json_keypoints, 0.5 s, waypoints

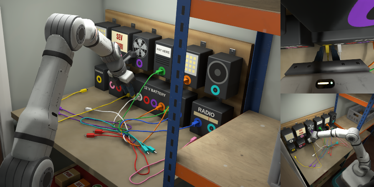R 679 273 66, 49 1 -87, 2 -100 0, 25. Camera -289 -744 667, 65 64 -40, 71 -70 4
{"arm": {"points": [620.2, 272.2, 170.4, 678.1, 296.0, 65.6, 678.9, 250.9, 65.5]}}

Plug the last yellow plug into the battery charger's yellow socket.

{"arm": {"points": [569.7, 302.5, 210.3, 628.2, 327.1, 106.0, 629.0, 282.0, 105.5]}}
